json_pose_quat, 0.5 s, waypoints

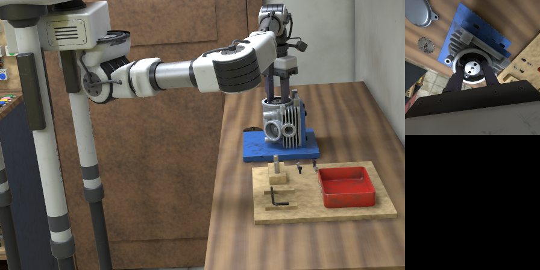R 650 190 140, 0 -1 -100, 71 -70 1, 42. Base. Camera 628 -1573 657, -10 94 -32, 99 8 -8
{"arm": {"position": [0.650, 0.190, 0.140], "rotation": [0.003, 0.922, 0.388, 0.000], "gripper": 0.042}, "base": [0.000, 0.000, 0.000]}

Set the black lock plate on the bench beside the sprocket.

{"arm": {"position": [0.650, 0.190, 0.151], "gripper": 0.039}}
